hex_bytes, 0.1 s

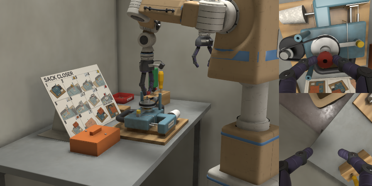R 330 265 1781, 0 100 0, -98 0 -22, 47, tips 0 -32 146, 0 32 147. L 33 351 1532, 0 100 0, -49 0 -87, 24, tips 0 20 146, 0 -21 146. Base. Camera 512, 0 23 97, 100 0 0

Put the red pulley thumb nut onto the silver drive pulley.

8008008008008008009FE800800800800800800806803820800800800EDB800800800800800800800800800
